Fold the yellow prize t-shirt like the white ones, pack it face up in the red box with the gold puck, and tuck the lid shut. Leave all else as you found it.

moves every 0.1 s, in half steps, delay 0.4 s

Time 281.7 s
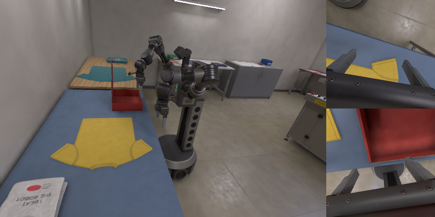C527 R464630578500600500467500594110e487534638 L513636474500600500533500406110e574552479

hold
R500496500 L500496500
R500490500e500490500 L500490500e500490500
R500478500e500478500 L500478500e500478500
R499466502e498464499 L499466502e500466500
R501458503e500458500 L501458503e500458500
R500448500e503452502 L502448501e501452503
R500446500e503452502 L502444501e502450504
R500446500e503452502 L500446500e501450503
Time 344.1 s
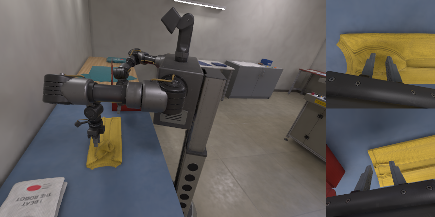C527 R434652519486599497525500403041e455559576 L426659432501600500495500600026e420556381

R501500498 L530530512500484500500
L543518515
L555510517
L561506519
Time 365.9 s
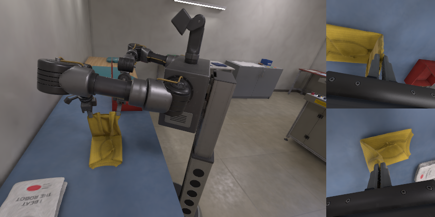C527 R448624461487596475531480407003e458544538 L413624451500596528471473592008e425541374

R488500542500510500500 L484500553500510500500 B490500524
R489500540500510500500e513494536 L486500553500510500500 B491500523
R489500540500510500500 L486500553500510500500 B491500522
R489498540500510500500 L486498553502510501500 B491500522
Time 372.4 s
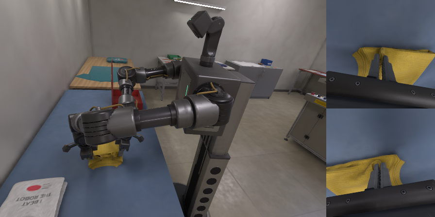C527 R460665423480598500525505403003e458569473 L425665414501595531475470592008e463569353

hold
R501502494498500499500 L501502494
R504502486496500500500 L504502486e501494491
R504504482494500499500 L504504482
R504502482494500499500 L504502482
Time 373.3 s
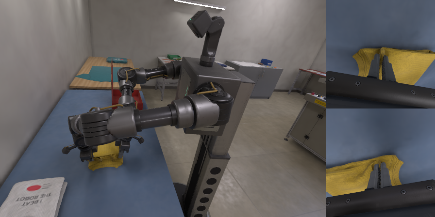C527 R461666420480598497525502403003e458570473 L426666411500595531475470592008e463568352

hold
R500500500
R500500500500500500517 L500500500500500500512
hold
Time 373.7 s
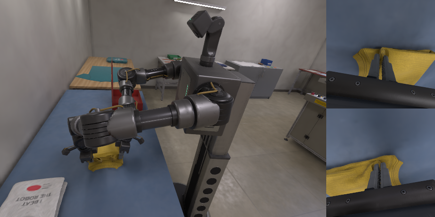C527 R462666419481598495525500403003e458570473 L426667410500595531475470592008e464568350

hold
hold
L500500500497500501500
R500500500 L501500498496500500500
R501502498497500501500 L502500497494500499500
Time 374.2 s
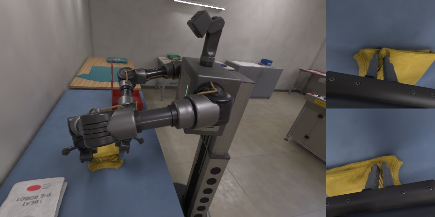C527 R462666419481598495525500403010e458570473 L426667410500595531475470592013e464568350

R501502494494498499500 L501502494492500498500
R504502490492498498500 L502502489488500497503
R503502483490500496500 L505502484483500497500
R507504474488500497500 L507502474483500497500
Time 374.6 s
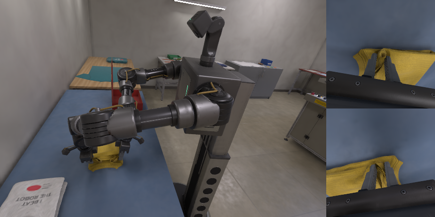C527 R462666419481598495525500403020e458570473 L426667410500596530475471593020e463568351

R510504461485498498500 L510502461483500497497
R510498461485498498505 L511498460483500494503
R508488472486498496500 L508490472483502494500
R504474486489498495510e491486518 L503474488482502496510
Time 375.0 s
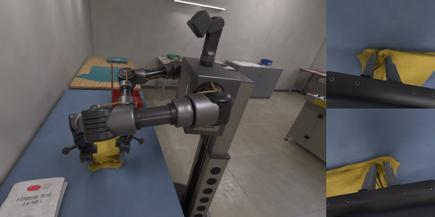C527 R462667417482598490526495403020e458571475 L427667408502597522475479594023e462567354

R502458497490500496500e488472519 L502458497483500497500
R501452503494500499500e487468520 L501450503488500497503
R499458506e490472517 L500460507
R497468512498500499505e491476518 L496468514
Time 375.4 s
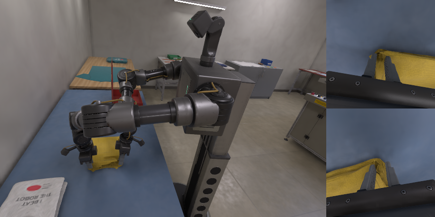C527 R464667410484597481526486405025e458573477 L429667401506599511474491596020e462564356

R494472522500500500500 L495472520498500499500
R493470531 L492470532498500499505
R490468539 L491470541
R491470541500500500504 L489468540
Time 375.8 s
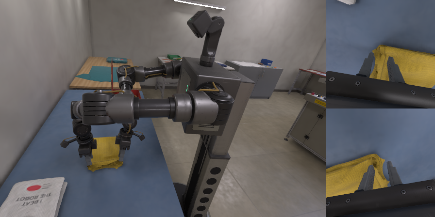C527 R464658410486596476526481406030e456568480 L429658401507600503475499597033e460558361

R490474539 L491470537
R494478529 L494478529
R494482522 L495484523
R494488513 L496490514500500500503
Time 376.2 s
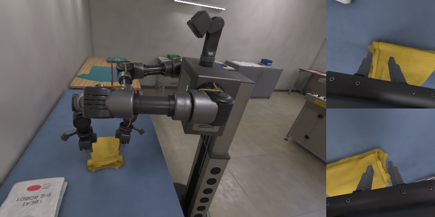C527 R462652416486596476526480406035e454563486 L427653406508600502475500597038e459555366

L498494508
hold
hold
hold
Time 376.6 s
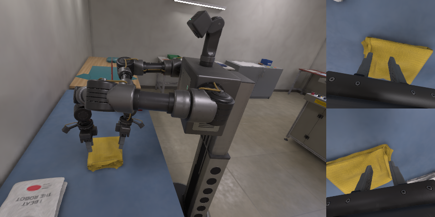C527 R461648422486596476527480406039e452559492 L426648413508600502475500597038e459552372

R502500501
hold
hold
hold
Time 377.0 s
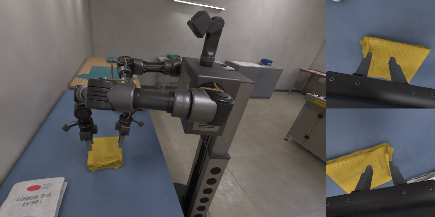C527 R460647423486596476527481406039e452559493 L425647414508600502475500597041e459552373

hold
B500500491
B500500476
L500498504 B500500458
R499500506 B500500444
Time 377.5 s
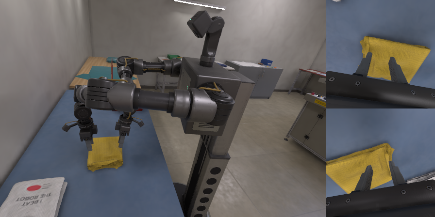C527 R461647423486596476527481406039e452559493 L425647414508600502475500597041e459552373

L500498507 B500500434
B500500429
L502500501 B500500430
B500500436
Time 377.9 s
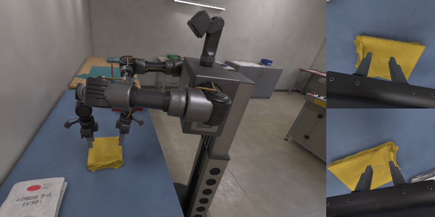C527 R460647429484596477521481404039e455559500 L424647422508600502481500598041e455552379

B500500447
L499500497 B500500462
B500500479
R500500496 L499500494
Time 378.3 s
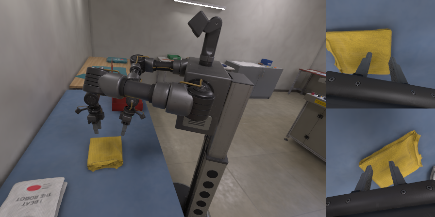C527 R459647451480596481501481402039e469559521 L423647452508600500501500600041e445552403

L499500494
hold
hold
hold
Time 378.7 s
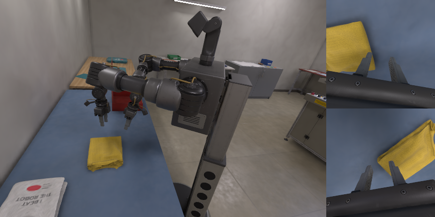C527 R461647464478596483490480403039e479559533 L425647469508600499513500599041e441552418

R501500503498504499500 L498500499
R500500500497510498500 L493500496500498500500
R500500500495518497500 L488500493498496499500
R499500502494524494503 L486500492498494499500
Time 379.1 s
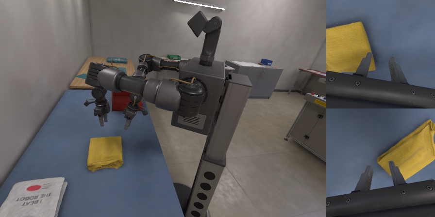C527 R461647464478596483490481402039e479559532 L425647468508600499512500599041e441552418

R498500503493530493500 L485500491498494499500
R498500503491536492500 L484500488498492499500
R498502503491538492500 L481500486497492498500
R499502502491538492500 L481502486497492498500
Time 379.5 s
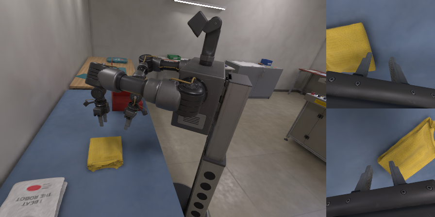C527 R461647464478596483485479403039e479560533 L424647468508600499512500599041e441552418

R497502501491538492500 L483502490497492498500
R497502501489538491500 L486502489497492501503
R496502502489538491500 L486502489497492501500
R496502502491538492500 L487502487497492498500
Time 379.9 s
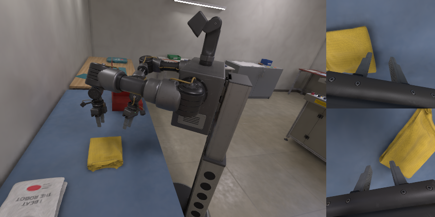C527 R461647465479596482464475410042e480562534 L421648466509600498507501600041e441553418

R496502500491538492500 L490502489497492498500
R496502500490538494500 L492502490497492498500
R496502500491540492500 L494504491497492501500
R498504499491538492500 L494504491497492501500
